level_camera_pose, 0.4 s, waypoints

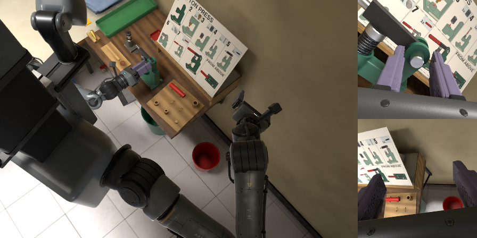R 261 822 373, 32 59 74, 80 26 -55, 94. L -121 1116 703, 76 0 65, 53 -57 -63, 36. Base. Camera 1310, 2 93 36, 100 -3 0
R565706343532559574580526445094 L470779426576500565553443437036 B500500500

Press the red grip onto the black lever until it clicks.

L466779422576500564553443437046
